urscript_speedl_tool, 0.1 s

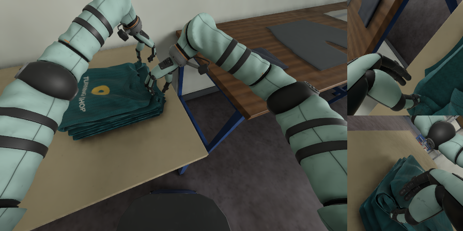R -54 298 291, -20 98 -6, -92 -21 -34, 28, tips 13 19 105, 18 60 105, 4 59 105. L -125 296 480, -32 95 3, -88 -28 -38, 28, tips 13 -19 104, 18 -59 105, 3 -60 105. Base. Head 0 40. Camera 405, 0 85 53, 100 0 0

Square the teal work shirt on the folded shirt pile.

speedl(in_tool([0.002, 0.008, -0.023, 0.06, -0.01, 0.00]), a=5) # right
rq_move(166) # right
set_thumb([0.000, 0.000, 0.000]) # right
set_index([0.000, 0.000, 0.000]) # right
set_middle([0.000, 0.000, 0.000]) # right
speedl(in_tool([-0.009, 0.000, -0.032, 0.10, -0.05, -0.02]), a=5) # left
rq_move(165) # left
set_thumb([0.000, 0.000, 0.000]) # left
set_index([0.000, 0.000, 0.000]) # left
set_middle([0.000, 0.000, 0.000]) # left
set_base([0.000, 0.000, 0.00])
set_head([0.00, 0.00])
